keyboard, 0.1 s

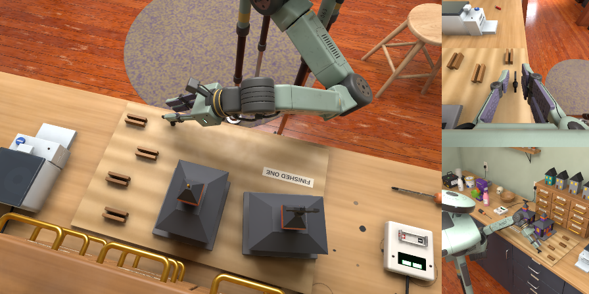R -123 629 380, -79 57 21, 26 0 97, 24. Base. Camera 713, -1 91 41, 100 1 0

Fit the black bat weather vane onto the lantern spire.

> f7
